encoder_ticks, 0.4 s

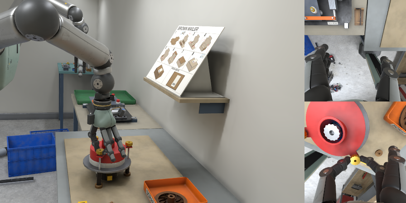R joints 116 54 -130 117 -67 5 -158, 463 -307 157, 1 -1 -100, 60 -80 1, 20, tips 0 -20 144, 23 86 142, 0 17 146, -23 84 143. L joints -8 132 7 126 -60 30 -130, 398 391 312, 0 0 -100, 0 -100 0, 126, tips 0 76 145, 23 -74 147, 0 -74 147, -23 -74 147. Torso joints 825. Base. Camera 372 -1280 572, 25 94 -23, 97 -24 8
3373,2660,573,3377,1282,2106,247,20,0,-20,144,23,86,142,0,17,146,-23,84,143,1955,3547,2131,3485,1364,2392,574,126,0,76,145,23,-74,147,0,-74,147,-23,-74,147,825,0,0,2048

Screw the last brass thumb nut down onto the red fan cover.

3345,2676,609,3374,1261,2097,565,5,0,-6,139,23,86,142,0,-5,136,-23,89,140,1956,3548,2131,3485,1364,2393,574,126,0,76,145,23,-74,147,0,-74,147,-23,-74,147,825,0,0,2048
